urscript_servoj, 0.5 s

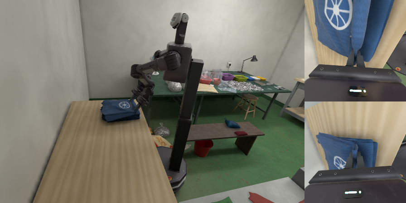R joints 65 48 -124 99 0 -26 -5, 456 -148 93, 48 31 -82, -69 -45 -57, 10. L joints 66 -14 -131 81 -82 -42 145, 354 24 93, 48 31 -82, -69 -44 -57, 7. Torso joints 929. Base. Camera 7 1248 852, 14 -88 -46, -97 -21 9
servoj([1.1398, 0.8394, -2.1657, 1.7314, -0.0059, -0.4562, -0.0804]) # right
rq_move(233) # right
servoj([1.1517, -0.2373, -2.2920, 1.4125, -1.4260, -0.7372, 2.5357]) # left
rq_move(239) # left
set_torso([0.929])
set_base([0.000, 0.000, 0.0000])

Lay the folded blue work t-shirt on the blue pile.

servoj([1.1328, 0.8478, -2.1730, 1.7374, 0.0099, -0.4573, -0.0924]) # right
rq_move(241) # right
servoj([1.1315, -0.2487, -2.2901, 1.3956, -1.4407, -0.7413, 2.5499]) # left
rq_move(245) # left
set_base([0.000, 0.000, -0.0005])
